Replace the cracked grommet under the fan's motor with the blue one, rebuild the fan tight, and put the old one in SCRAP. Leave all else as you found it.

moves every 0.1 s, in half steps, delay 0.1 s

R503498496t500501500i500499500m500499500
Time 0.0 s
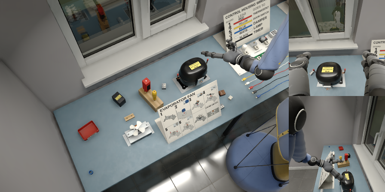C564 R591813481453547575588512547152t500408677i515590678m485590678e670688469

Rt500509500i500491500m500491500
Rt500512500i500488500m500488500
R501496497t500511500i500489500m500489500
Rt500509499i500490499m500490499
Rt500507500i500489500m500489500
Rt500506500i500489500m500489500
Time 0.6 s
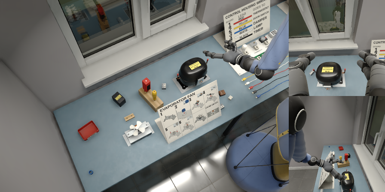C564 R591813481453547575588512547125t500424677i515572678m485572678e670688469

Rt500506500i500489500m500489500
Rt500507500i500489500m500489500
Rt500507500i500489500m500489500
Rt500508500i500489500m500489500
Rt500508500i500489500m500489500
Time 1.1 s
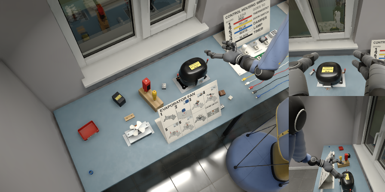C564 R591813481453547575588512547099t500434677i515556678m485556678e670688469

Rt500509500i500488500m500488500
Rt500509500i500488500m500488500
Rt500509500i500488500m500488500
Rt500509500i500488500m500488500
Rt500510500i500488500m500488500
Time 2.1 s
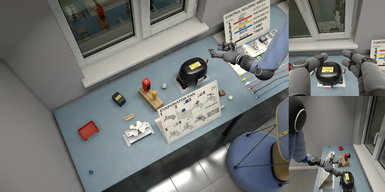C564 R591813481453547575588512547038t500465677i515525678m485525678e670688469

Rt500504499i500495499m500495499
Rt500512496i500489497m500489497
Rt500505499i500497499m500497499
Rt500503501i500503501m500503501
Rt500498502
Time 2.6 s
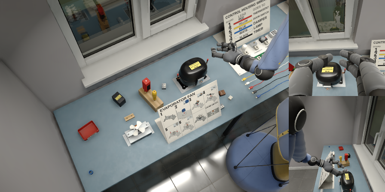C564 R591813481453547575588512547020t500476676i515520677m485520677e670688469

hold
Ri500502500m500502500
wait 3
R505494496
hold
hold
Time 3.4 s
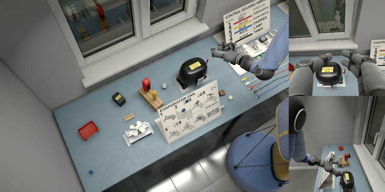C564 R592812481453547575588512547026t500475677i515524678m485524678e670688469

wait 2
R503494496
R503488496e497494504
R503480496e495484503
R503472496e493476503
R503466496e495470507
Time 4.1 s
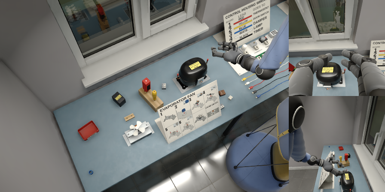C564 R592810481453547575588512547026t500475677i515524678m485524678e670684468

R501458497e496464506
R501452497e499460507
R503446496e504458509
R503442496e508458512
R503448496e503458510
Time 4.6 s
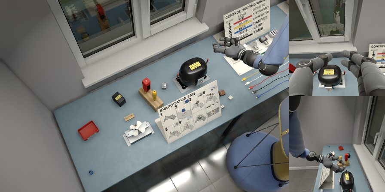C564 R592798481453547575588512547026t500475677i515524678m485524678e672673469

R501452497e499460507
R501458497e494462505
R501456497e495462504
R503454496e498460505
R503454496e496460506
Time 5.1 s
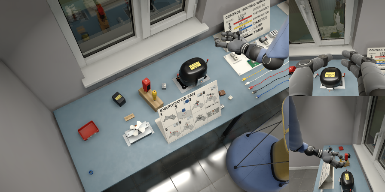C564 R591788481453547575588512547026t500475677i515524678m485524678e672664469

R504454498e496460506
R504452498e497460508
R503454496e496460506
R503456496e494460505
R503454496e495460504
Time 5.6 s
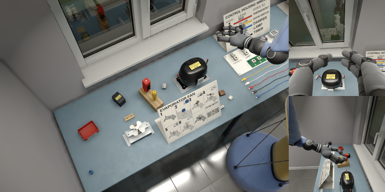C564 R592775481453547575588512547026t500475677i515524678m485524678e672650469

R503454496e496460506
R503452496e499460507
R501452497e497460508
R501450497e497460508
R503454496e494460505
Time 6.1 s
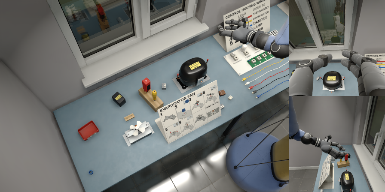C564 R592763481453547575588512547026t500475677i515524678m485524678e672639469

R503454496e495458504
R503452496e496458506
R503450496e497458508
R503452496e496458506
R503454496e496460506
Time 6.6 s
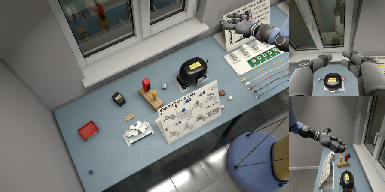C564 R592752481453547575588512547026t500475677i515524678m485524678e672627469

R503454496e496460506
R503452496e496460506
R503452496e496458506
R503454496e495460507
R503454496e495460507
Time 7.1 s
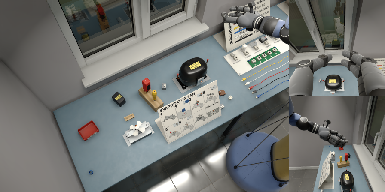C564 R592740481453547575588512547026t500475677i515524678m485524678e672615469

R503452496e496460506
R503452496e496460506
R503456496e494460505
R503462496e488462503
R502468495e486468502
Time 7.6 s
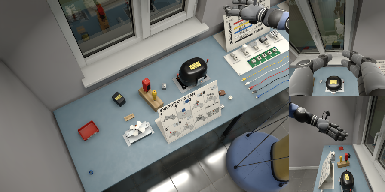C564 R592729481453547575588512547026t500475677i515524678m485524678e671604469

R502476495e489480505
R503484496e495492507
hold
hold
R503496496
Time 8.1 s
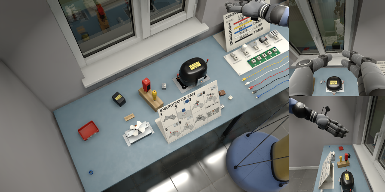C564 R592725481453547575588512547026t500475677i515524678m485524678e670600468

B501501500
B504505500
B507511501
B511517502
B515522502
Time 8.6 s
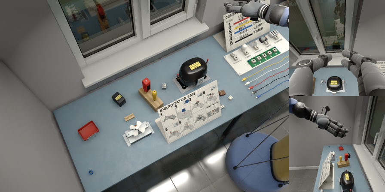C564 R590725479453547575587512547026t500475677i515524678m485524678e668600466

B518528502
B521533502
B525537503
B528542504
B530547504
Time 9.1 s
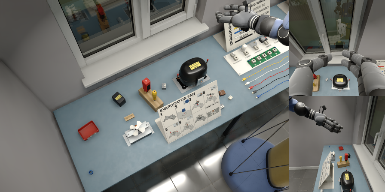C564 R577725464453547575587512548026t500475677i515524678m485524678e655600452

B533550504
B536553504
B537557505
B539559505
B540561505
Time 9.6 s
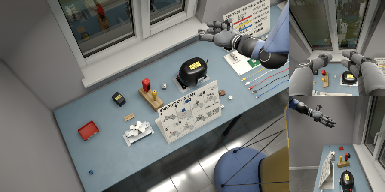C564 R551725435451547574586512549026t500475677i515524678m485524678e628600421

B541563505
B542564506
B542564506
B542563505
B541563505
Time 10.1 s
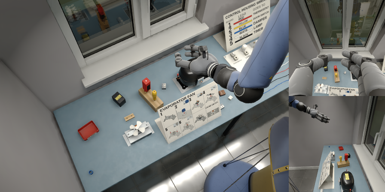C564 R524725402450547573585512551026t500475677i515524678m485524678e601600390

B541562505
B540561505
B538558505
B536556505
B535552504
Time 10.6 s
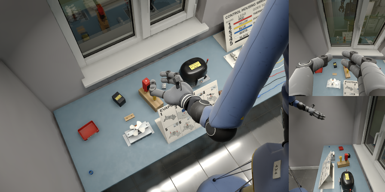C564 R498725370449547572584512552026t500475677i515524678m485524678e576600360

B533549504
B530545504
B526541503
B523536503
B521531503
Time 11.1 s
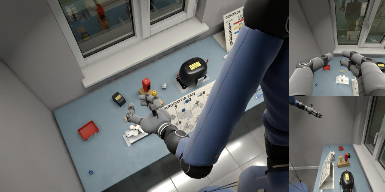C564 R480725345448547571584512553026t500475677i515524678m485524678e558600338

B517526502
B513520501
B510514501
B506509501
hold
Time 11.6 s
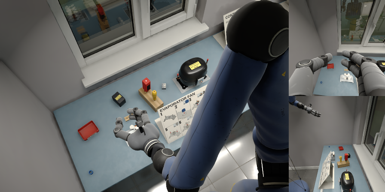C564 R471725334447547571583512554026t500475677i515524678m485524678e551600330

hold
hold
hold
hold
hold
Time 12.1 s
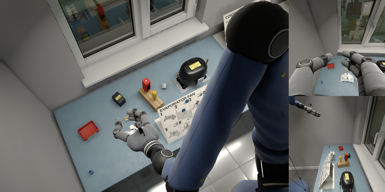C564 R471725334447547571583512554026t500475677i515524678m485524678e550600328

hold
hold
hold
hold
R503498496
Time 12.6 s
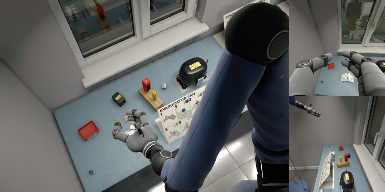C564 R471725333447547571583512554026t500475677i515524678m485524678e550600328

hold
R499500494
R499500494500498500500
R499502494
R500502496497498499500
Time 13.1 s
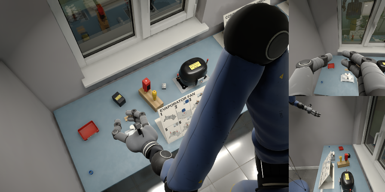C564 R470726333447547571583512555026t500475677i515524678m485524678e549601328

R497504495497498499500
R495504494497496499500e491512527
R494506492498496501500e486514527
R494506492496496502500e487514528
R494508492497496499500e488514526
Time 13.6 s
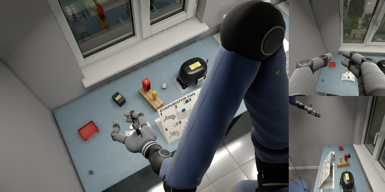C564 R468728332445549568582513556026t500475677i515524678m485524678e548603332

R493508490497496499500e489514528
R493510490496494500500e488516530
R491512491496494500500e488516535
R491512491496494500500e484520536
R489514490496494500500e484522536
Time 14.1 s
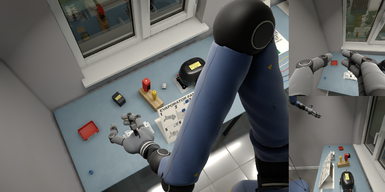C564 R465731331443551564579514559026t500475677i515524678m485524678e545606338

R488512488496494500500e485522538
R489514487496494500500e484520541
R488514488494492501500e487524542
R488514488494492501500e486526545
R488516488494492501500e485530547
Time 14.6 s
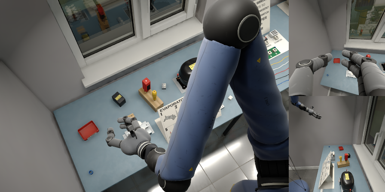C564 R461736328439554558576517563027t500475677i515524678m485524678e541611346

R486516489494492501500e485532547
R486516489492492502500e489532550
R485514487492492502500e487534551
R485514487492492502500e485538552
R484516490493492503500e485540552
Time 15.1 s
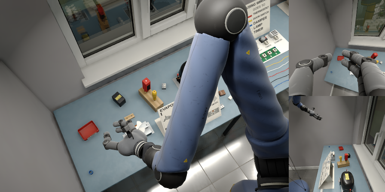C564 R457740326435558550571522567027t500475677i515524678m485524678e538617356

R484516490493492503500e486542553
R484516490493492503500e487544555
R484514490493494503500e488544559
R485516492493494503500e490548558
R485516492491492504500e494550561
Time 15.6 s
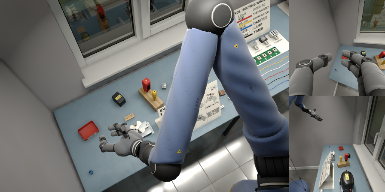C564 R452745324432559543567527569027t500475677i515524678m485524678e535625364

R484516494491492504500e496552562
R485514496492494506500e496554562
R484514499492496506500e496558562
R484512499492496506500e497560563
R483512502492496506500e501560566
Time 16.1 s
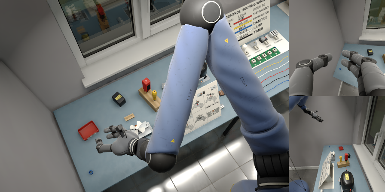C564 R446750324427559534562536570027t500475677i515524678m485524678e532639379

R484512503493496508500e503562565
R485512505491496509500e507566565
R486510509491496509500e513568565
R486510513494498510500e513570565
R488510517494498510500e517572563
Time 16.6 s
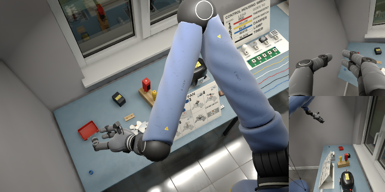C564 R441754326422557528557545568027t500475677i515524678m485524678e533652392

R489512519494500510500e517574563
R489510523494502510500e519574562
R490510525494502510500e525576561
R489508528492504511500e530576561
R492508530492504511500e533580559
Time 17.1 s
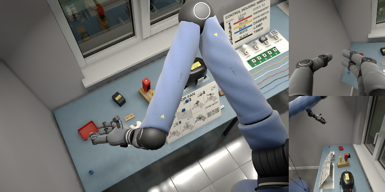C564 R438757332419552526555553565027t500475677i515524678m485524678e536665402

R493510532490506511500e537580558
R496510533486508513500e540580556
R498508528482510513500e542582555
R498506523475512512500e545582552
R498506514464516513500e549582550
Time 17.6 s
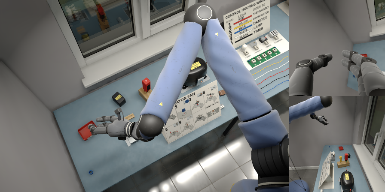C564 R435760341416547526553566553027t500475677i515524678m485524678e544685416

R496500502451518513500e551578546
R496492487439518512500e551572542
R495482471430518512500e549566536
R496476460426518512500e547564533
R495468453422516509500e548560530
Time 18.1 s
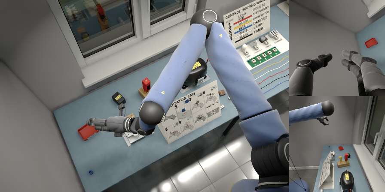C564 R433759340415549517550586503027t500475677i515524678m485524678e552700423

R495458453421514507500e552552528
R499450456421514507500e553552528
R501444460420514505500e555552527
R502442463422512504500e554550525
R504444467428510504500e555542522
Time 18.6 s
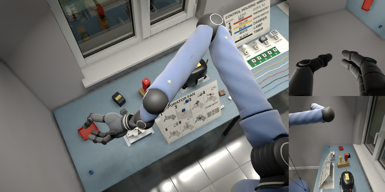C564 R432750330413549498542572444027t500475677i515524678m485524678e559708427

R507450472434508501500e547544519
R506456475442508499500e545538516
R506466480448506498500e536534514
R507474481454506498500e535534512
R506480486459506498500e532532511
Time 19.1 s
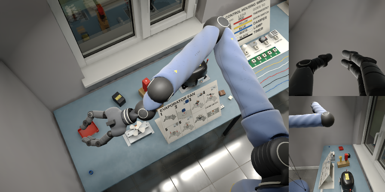C564 R432738324412543481534530411027t500475677i515524678m485524678e566716430

R507486488462506496500e533528508
R506488490465506497500e529532508
R506490490467506496500e526528508
R506494490469504495500e528526507
R505492493469504495500e525522506
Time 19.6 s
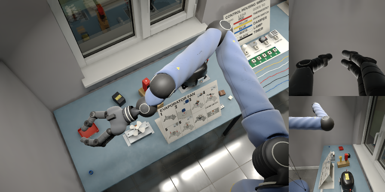C564 R433735322412538473528497404027t500475677i515524678m485524678e570723432

R506494495468506493500e528524507
R506492495468506493500e526526508
R506492495468506493500e528522507
R509500496467506492500e529524506
R508492498468506493500e531516505
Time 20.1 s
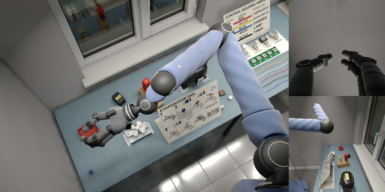C564 R434734321412535467521466408027t500475677i515524678m485524678e574729432

R508490498471506494500e529516504
R508490498471506494500e529518506
R506490499470506492500e527518505
R506490499470506492500e529510506
R506488499471506494500e529512504
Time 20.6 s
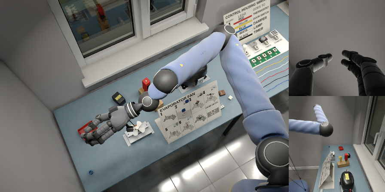C564 R436732322412531463513441421027t500475677i515524678m485524678e578733433

R504486500471506496500e529512504
R502486499471506496500e527510505
R500482500472506498500e523512502
R497480499473506500500e521512501
R493480499472508502500e518512500
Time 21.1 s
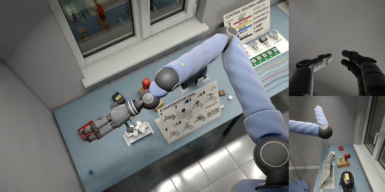C564 R436728322411525461506422438027t500475677i515524678m485524678e581737433

R489476501471510505500e520516504
R488474503472510507500e515520499
R487474506472512507500e514520502
R486474509471512509500e516518501
R486474513471514509500e513522500
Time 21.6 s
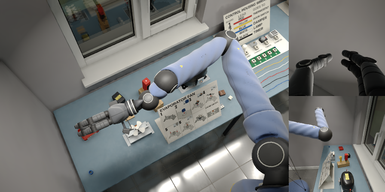C564 R432722324407512465504409459027t500475677i515524678m485524678e582743433

R486476518471514509500e513526500
R487478524469516510500e512526497
R489482528469518510500e513528498
R492486533469518509500e515528499
R493488537470518508500e515528499
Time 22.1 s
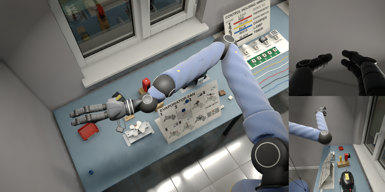C564 R428717331403496477508402484027t500475677i515524678m485524678e582751432

R495492540470518508500e513528496
R499496543470518508500e516530497
R500500547470518506500e519530498
R505502551470520506500e518534496
R506506553470520506500e517532494
